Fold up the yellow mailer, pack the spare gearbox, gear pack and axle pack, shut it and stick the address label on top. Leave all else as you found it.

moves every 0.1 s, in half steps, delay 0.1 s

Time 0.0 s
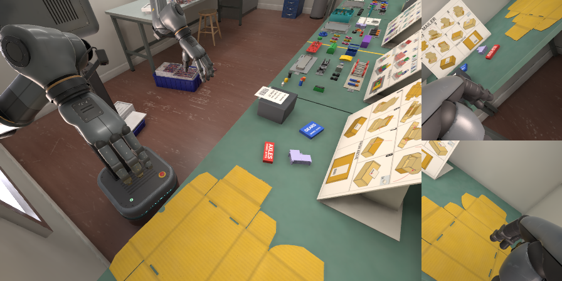C548 R448581316500600500573500432096t517487622i529606624m506607625r482607621e352577343 L476606441500600501427499569096t517513622i529394623m506393625r482393621e429518533

hold
Rm500498500
Rm500481499r501490501
Rm500456486r504458495
Ri500499500m500445464r505437468
Rm500460458r503450449
Rm500483470r501478455
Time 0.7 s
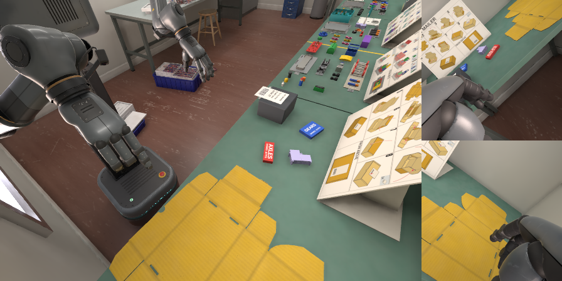C548 R448581316500600500573500432075t517487622i529605624m506553599r487550602e352577343 L476606441500600501427499569096t517513622i529394623m506393625r482393621e429518533

hold
Rm500498494r500500492
Ri500499501m500500495 Lm500501500r500501500
R480510517498500498500t500506502i499489502 L493500476500504500500t500495502i499506501m500506500r501506500
R449526547496500496500t500511502i498484500 L480498437500512500500t500489502i499511501m500512500r501511500
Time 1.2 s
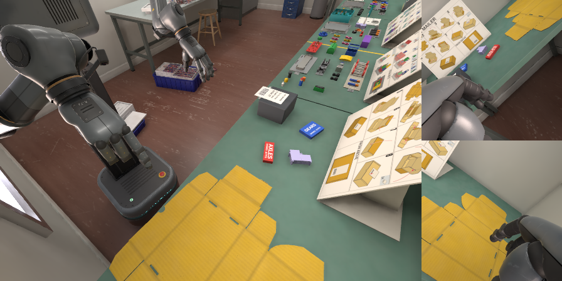C548 R446582318500600500573499432068t517488622i529602625m506544575r487540567e350578344 L475606439500600501428499569096t517512622i529396624m506395625r482395621e431519532

R430538564496500496500t500512501i499487498 L472496415500518500500i499511501m500512500r501512500
R426540568496500496500t500511499i499490492 L472496413500518500500t500494500i500505500m500505500r500505500
R426540570496500496500t500510494 L474496413498518500500t500497500i500504500m500505500r500505500e555548460
R428538570496500496500t500511488i500496493 L476494413498518500500t500497500m500503500e537578465
R426540570496500496500t500504493i500497494 L472494411498520500500t500497500m500501500
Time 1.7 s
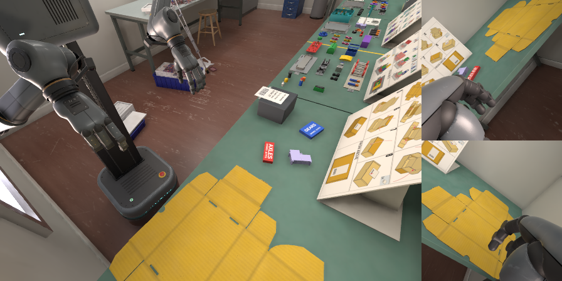C548 R426592336505600495573493432039t517508618i527583617m506544575r487540567e326587356 L468606415500600501441499581076t517500624i528408625m506408625r483408621e448529521

R426540568496500496500t500503493i500498496 L472494411498520500500t500489501i500506501m500503500
R426540568496498496500t500501500i500497499e397490541 L473496407498520500500t500499500i500501500m500501500
R428540568496498496500t500506500i500495499m500499498r500501498e397478539 L473496409500518500500t500494500i500504500m500503500
R426540568498500496500t500501499i500501500m500499500r500501500e397470541 L473494409500518500500t500504499i500497499m500499500
R426540566498500496500i500502500m500500501r500500501e401462539 L474494411498518500500
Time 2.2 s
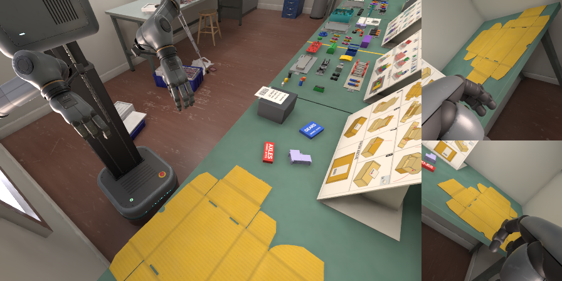C548 R408602353510599491573487432031t517513614i527578613m506544574r487541566e303585366 L461605393500600501455499589066t517494624i527412625m506410625r483409621e456547506

R447530549498500498500t500498498e429466528 L482496435498514500500
R477514523i500501500e472484513 L491498472i500499500
R498504504500500500500
R502500500
hold
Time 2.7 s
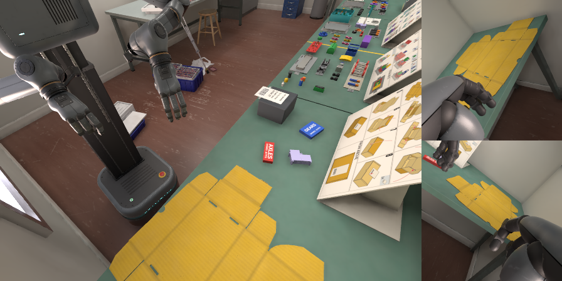C548 R399607361512599489572484433034t517512612i527581613m506544575r487540567e288579372 L458604382500600500462500593073t517498623i528409624m506409625r483409621e460555494

hold
Le494508502
Le476532503
Le456556501
L502500502e444566496
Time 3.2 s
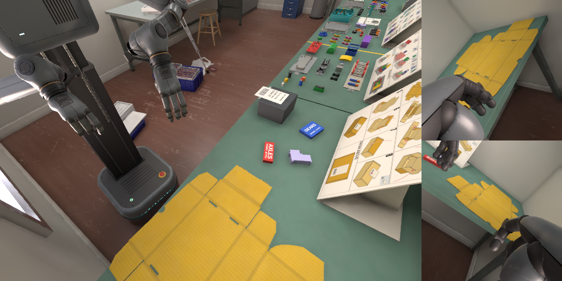C548 R399607361511599489572484433034t517512611i527581613m506544575r487540567e288579372 L458604382500600500462500593073t517498623i528409625m506409625r483409621e455561494

L502500502500500500500e438566492
Le434564486
Le431562480
Le427558474
L500500500e423552468
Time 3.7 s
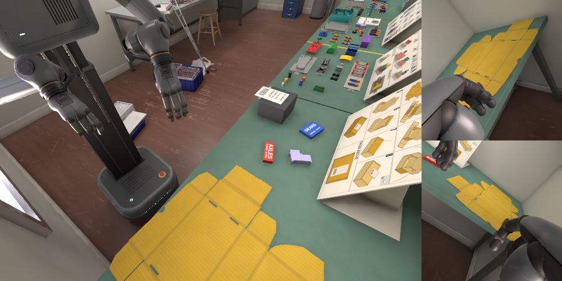C548 R399607361511599489572484433034t517512611i527581613m506544575r487540567e288579372 L458604382500600500463500593073t517498623i528409625m506409625r483409621e436579490

Le423546464
L500502500e421542458
Le421536454
L500500502e425526452
Le453514467
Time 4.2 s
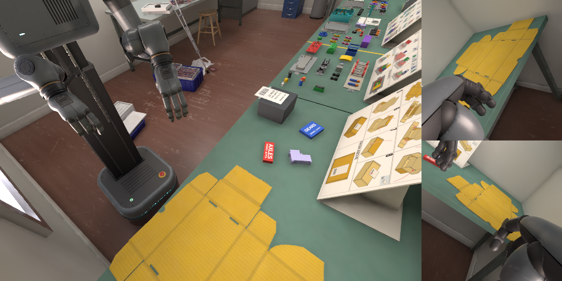C548 R399607361511599489572484433034t517512611i527581613m506544575r487540567e288579372 L458604382500600500463500593073t517498623i528409625m506409625r483409621e418588481

hold
hold
hold
hold
hold
hold
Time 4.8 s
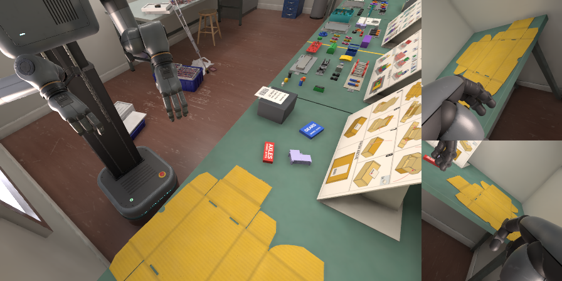C548 R399607361511599489572484433034t517512611i527581613m506544575r487540567e288579372 L458604382500600500463500593073t517498623i528409625m506409625r483409621e412590477

hold
hold
B500500506
B500500521
B500500540
R502500502 L502500502 B500500552
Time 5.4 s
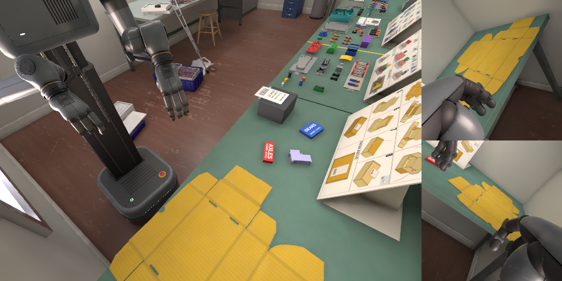C548 R402607363512599490575484435034t517512611i527581613m506544575r487540567e292579369 L460604386500600500459500591073t517498623i528409625m506409625r483409621e410590481

B500500553
B500500543
B500500527
B502500508
L498500496 B509500498
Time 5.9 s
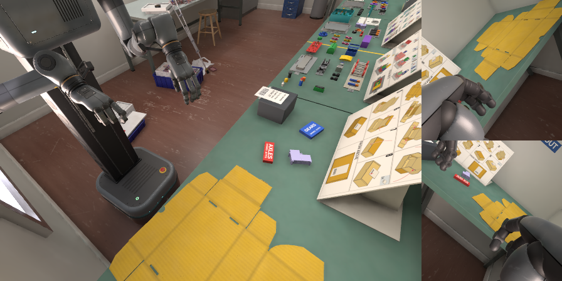C548 R413607372513599492584484448034t517512611i527581613m506544575r487540567e302579361 L466604403500600500445500584073t517498623i528409625m506409625r483409621e403590488

B520500497
R504502496 B532500498
B543500499
B552500500
B558500500
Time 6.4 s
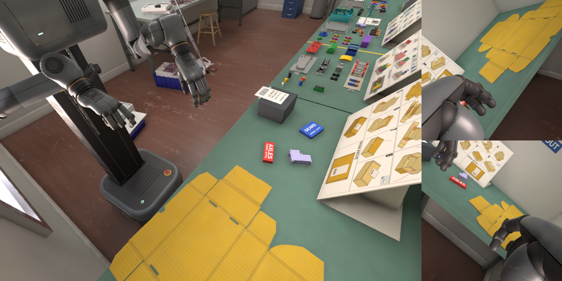C548 R426607363514599492584484447034t517512611i527581613m506544575r487540567e317579351 L480604394500600500446501584073t517498623i528409625m506409625r483409621e420590477

L500500500 B562500500
B563500500
B563500500
B560500500
B554500500
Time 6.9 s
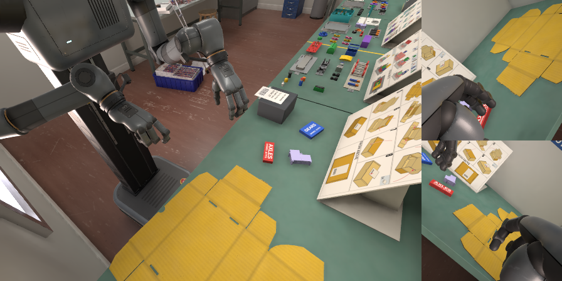C548 R452607346513599492584484447034t517512611i527581613m506544575r487540567e341579336 L506604377500600500446500584073t517498623i528409625m506409625r483409621e443590462

B548500500
B538500500
B528500500
B515500500
B505500497
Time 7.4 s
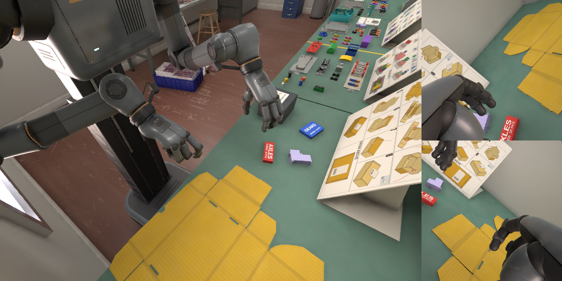C548 R473607333513599492584485447034t517512611i527581613m506544575r487540567e361579323 L527605364500600500446500584073t517498623i528409625m506409625r483409621e464590450

B500500484
B499500466
L500500496 B500500450
B500500447
R500500496 B500500455
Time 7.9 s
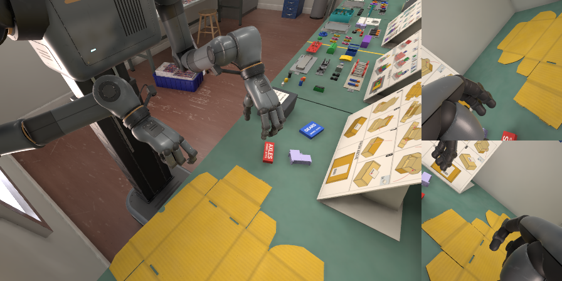C548 R468607328513599490579484440034t517512611i527581613m506544575r487540567e356579328 L524604354500600499454501589073t517498623i528409625m506409625r483409621e469590444

L498500502 B500500473
hold
R502500504 L502500506
L504500502
hold
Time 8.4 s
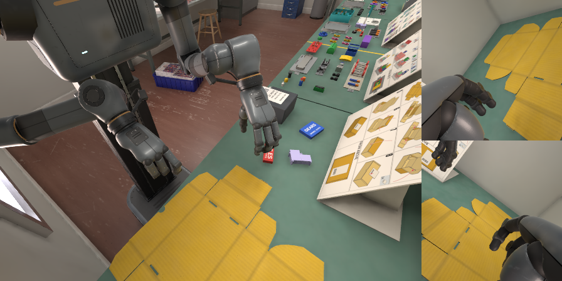C548 R461607323512599490573484433034t517512611i527581613m506544575r487540567e350579333 L520604344500600500462500593073t517498623i528409625m506409625r483409621e474590439

R500500498
hold
hold
hold
L499510474500516500500
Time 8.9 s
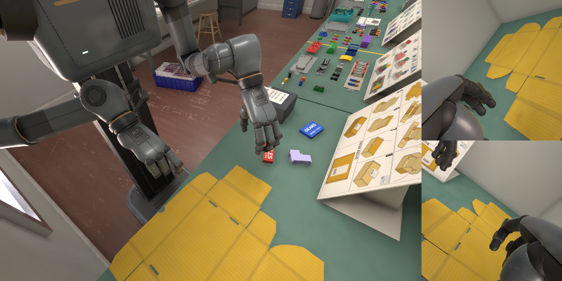C548 R462607323512599490573484433034t517512611i527581613m506544575r487540567e350579333 L520604344500600500462500592073t517498623i528409625m506409625r483409621e473590439

L497520448500530500500
L500524440500534500500
L500524438500536500500
L498522440500536500500
L498522442500536500500
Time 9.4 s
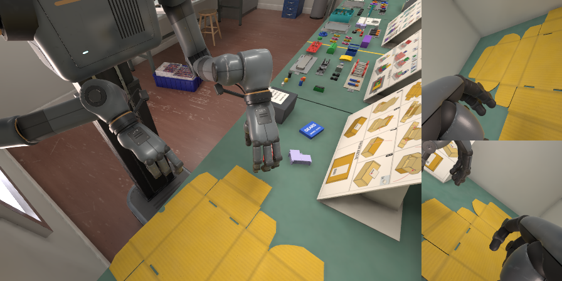C548 R462607323512599490573484433034t517512611i527581613m506544575r487540567e350579333 L520609332500600500486500599073t517498623i528409625m506409625r483409621e483589432

L498522442498536500500
L498522440498534500500
L498524440498534500500
R502506500 L496524440498536500500
R514538498 L498522440500536500500
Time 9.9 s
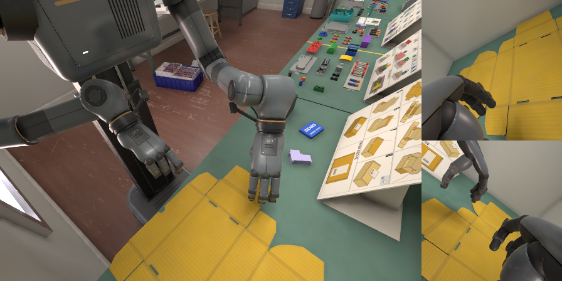C548 R462607323512599489573484433034t517512611i527581613m506544575r487540567e350579333 L519616315500600500520500598073t517498623i528409625m506409625r483409621e495585419

R526572497 L498522440500536500500
R530588495 L498524440500536500500
R528588495e524512497 L496524440498534500500
R522578497e522510495 L496532444498532500500e528456433
R516564496e518510497 L495540454500528500500e528452439
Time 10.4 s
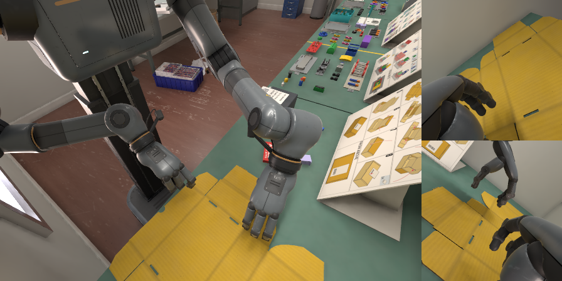C548 R468625322511599490573485433034t517512611i527581613m506544575r487540567e355582333 L518623298500600500553500585073t517498623i528409625m506409625r483409621e504576400

R510550496e514508498 L501542470500518500500e517462454
R506538496e508504500 L500542486498508500500e503480472
R502522500e504502500 L500542496
L500536500
L500520500500500500500
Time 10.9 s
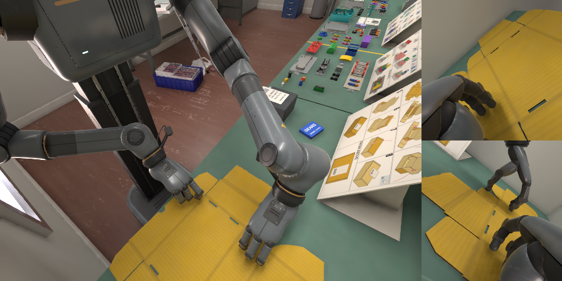C548 R471637321512599490573484433034t517512611i527581613m506544575r487540567e358584333 L518635291500600500565500576073t517498623i528409625m506409625r483409621e507568389

L502512502
R502502498t500498501 Lt499499500
Rt501497501
Lm500498501
R500506498 Lt499498500
R500508500t501497502
R500508500 Lt498498501
Lm500498501
Lt498498501
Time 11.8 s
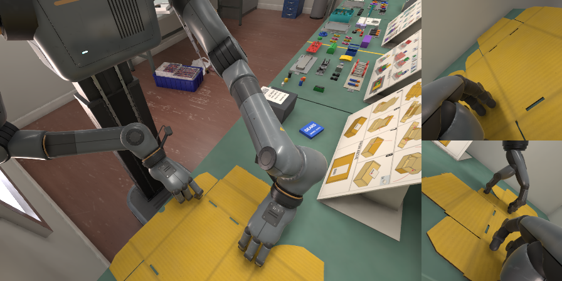C548 R471637322512599490573484433033t517513611i527581613m506544575r487540567e358584333 L518636291500600499565500576073t517499624i528409625m506409624r483409621e507568388

Rt501496502 Lt498498500
R502508498 L504514502m500497501
R504508496 L504516502t499498500i500502500m500500501
R508506492t501495502 L502518502t500494500i500504500m500501500
R512506488 L502520502
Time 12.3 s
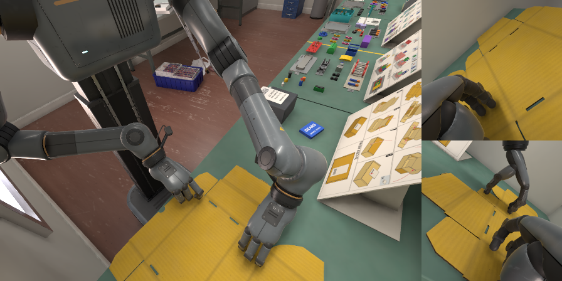C548 R471637321512599490573485433035t517511612i527581613m506544575r487540567e359584333 L518636291501600499565500576072t517498624i528410625m506409624r483409621e507568388

R512506486496500498500 Lt500495500i500501500
R508500490488502488500t502500501 Lt500496500
R502494494479502477500 Li500499501m500500501
R498488498475500473500t501502500 Lt499497501
R498482500475500473500
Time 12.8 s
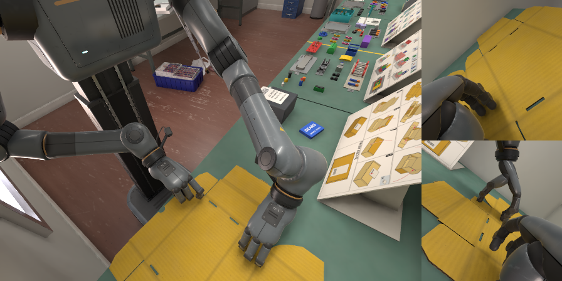C548 R472635320522596480570470435038t518508613i527581613m506544575r487540567e357583334 L518636291500600499565500576072t518499623i527411625m506409624r483409621e507568388

R500470498475500473500t500504499 Lt499498500
R502458496477500473500e486488486
R508448492483500480500t499505498 Lt500494500i500500499
R512444488486500484500t499506498 L502520502t500495500
R518438483490500488500t500506497 Lt500496501i500499500
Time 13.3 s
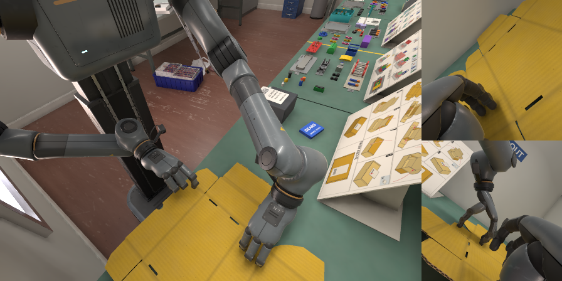C548 R472624320541583463562445444038t517508613i527581613m506544575r487540567e352580333 L518636291500600499565501576071t517499623i527411625m506409624r483409621e507568388

R525436477494500494500t501506498 Lt499497500
R531434471t501505498
R535434465500502500500 Lt500498500i500498500
R541434459504502504500t501504499e534518491
R547436453506500508500t501503500
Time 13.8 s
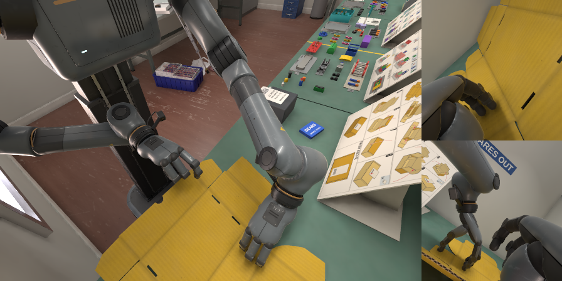C548 R477606316543582461560442445033t517513610i527581613m506544575r487540567e353581333 L518636291500600499564501576072t516499623i527411625m506409624r483409621e507568387

R553440447508500508500t501502501
R562444442508502508500t500501502
R568454436508500510500e591522463
R572466432508500510500t500500503e595514455 Lt501499501
R574478430e589506456
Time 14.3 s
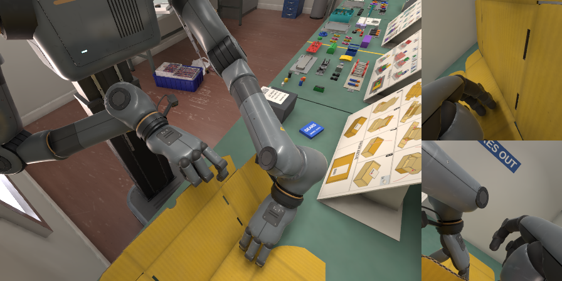C548 R493588301535589469566454440032t517514609i527581613m506544575r487540567e377588324 L518636291501600499565501576072t516499623i527411625m506409624r483409621e507568387

R574490428e577500460
R572490430t500499502e569494464 Lm500499500
R566488440500500500500e563488468 Lt501496500m500499500
R551492453t500500501 Lt501495500i500501500
R533498469500500500500 Lt501495500
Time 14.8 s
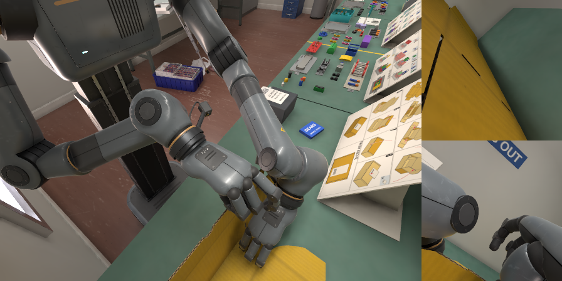C548 R510586286533589470566455440035t517512613i527581613m506544575r487540567e393587316 L518636291501600499565500576072t516499624i527410625m506410624r483409621e507568387

R502506498510500510500 Li500501500
R469512521519500521500 Lt500496501
R443518526515500518500t500500499 Lt500497501i500500501
R425526522510500510500 Li500499500
R416532516
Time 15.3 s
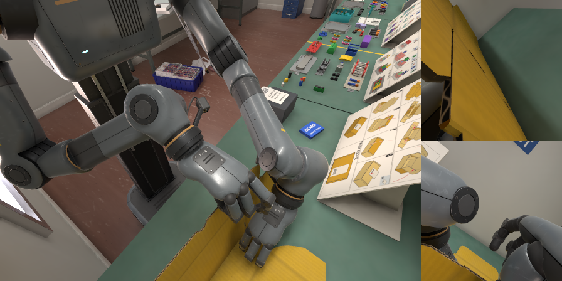C548 R502588289523595479570469436035t517511613i527581613m506544575r487540567e394587316 L518636291500600499565500576072t516499624i527410625m506409624r483409621e507568387

R412538510e397498523 Lt501494500i500502499m500501500
R410544507t500501499 Lt501492500i500503500
R416546504500500502500t500500499 Lt501493500i500502500
R420550502 Lt501494501i500501501m500500501
R420556504 Lt501495501
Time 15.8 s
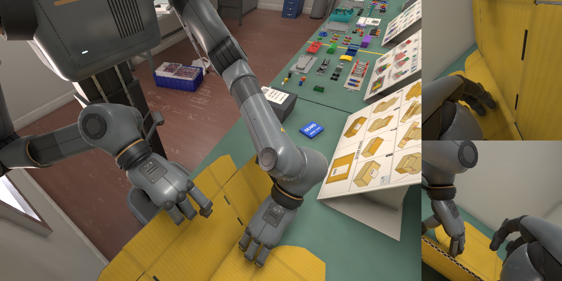C548 R475601292522596480571470436035t517511611i527581613m506544575r487540567e361584326 L518636291500600500565500576072t516499623i527410625m506410624r483409621e507568387

R430562512 Lt501496501i500500501
R443566518 Lt501497500
R470542513 Lt501496500
R492516504 Lt501493500i500501499
hold
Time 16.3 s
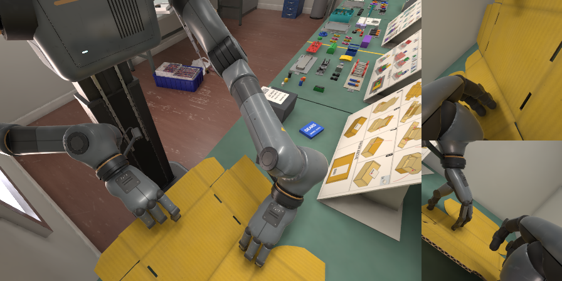C548 R463612296522595480571470436035t517511611i527581613m506544575r487540567e347577336 L518636291500600499565501576072t516499623i527410625m506410624r483409621e507568387

Lt501495501i500501500
Lt501496501
Li500499500
R506502494 Lt501497500m500499500
R506504492
R504504494 Lt501498500
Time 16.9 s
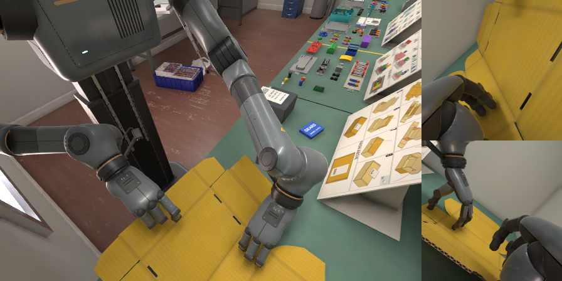C548 R463612295522596480571470436035t517511611i527581613m506544575r487540567e347578336 L518636291500600499565500576072t516499623i527411625m506410624r483409621e507568387

hold
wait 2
Re507508528
R504502498e516516558
Re522516569 Lm500499501
Re524512567
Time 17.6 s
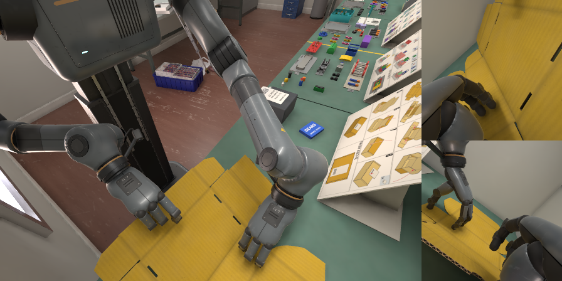C548 R463613295522596480571471436035t517511611i527581613m506544575r487540567e349580342 L518636291500600499565500576072t516499623i527411625m506410624r483409621e507568387

Re524510563
Re517506540
R502500496
hold
hold
